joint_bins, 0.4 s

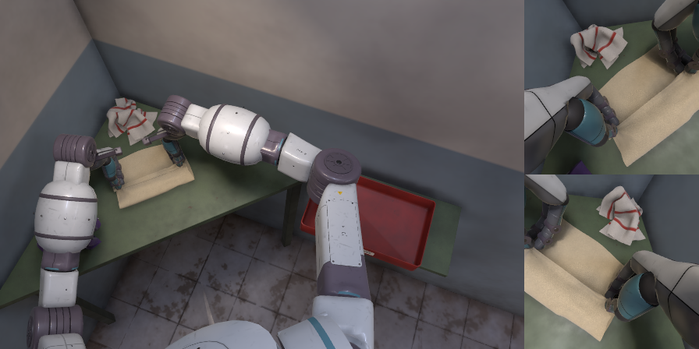R joints 94 30 -75 79 66 -79 40, 808 -86 31, -42 0 -91, 90 14 -42, 0, tips 23 53 151, 29 70 154, 6 70 154. L joints 72 17 -32 81 36 -100 23, 804 110 33, -43 0 -90, -90 13 42, 0, tips 21 -53 151, 30 -68 154, 6 -66 152. Torso joints 454. Base. Camera 111 -87 1286, 40 -16 -90, -38 -92 0

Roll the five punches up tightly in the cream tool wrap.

127 131 128 135 119 134 133 19 125 104 136 129 144 134 127 137 131 124 130 128 136 123 136 129 15 125 151 136 128 113 133 128 119 131 128 128 128 128
